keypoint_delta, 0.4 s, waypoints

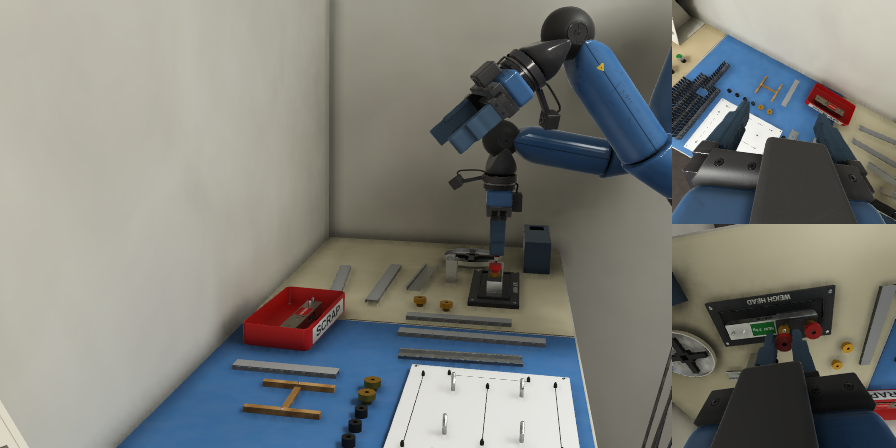R 331 398 1613, 1 100 0, -17 0 -99, 24. L 167 125 1174, -74 66 -10, -13 0 99, 94. Base. Camera 497, 0 21 98, 100 0 0

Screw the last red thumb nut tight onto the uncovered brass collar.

R500503500495501476503501524 L500500500 B500500500
